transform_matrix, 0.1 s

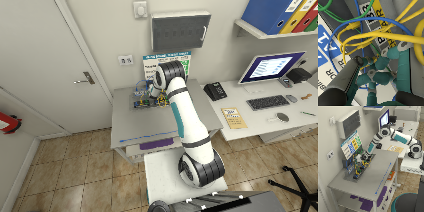R 797 55 962, 84 -16 -52, 7 98 -18, 14, tips 0 -3 144, 26 -9 108, 16 21 108, -4 14 146, 20 7 93. Base. Camera 15 173 1732, 58 -12 -81, -20 -98 0
matrix: -0.535 0.072 0.842 0.797 -0.117 0.980 -0.158 0.055 -0.837 -0.183 -0.516 0.962; gripper: 0.014; thumb: 0.000 -0.003 0.144; index: 0.026 -0.009 0.108; middle: 0.016 0.021 0.108; ring: -0.004 0.014 0.146; little: 0.020 0.007 0.093
base: 0.000 0.000 0.000

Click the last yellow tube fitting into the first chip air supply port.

matrix: -0.533 0.072 0.843 0.796 -0.117 0.981 -0.158 0.055 -0.838 -0.182 -0.514 0.956; gripper: 0.010; thumb: 0.000 0.011 0.134; index: 0.026 -0.008 0.109; middle: 0.016 0.022 0.108; ring: 0.001 -0.001 0.137; little: 0.020 0.007 0.094
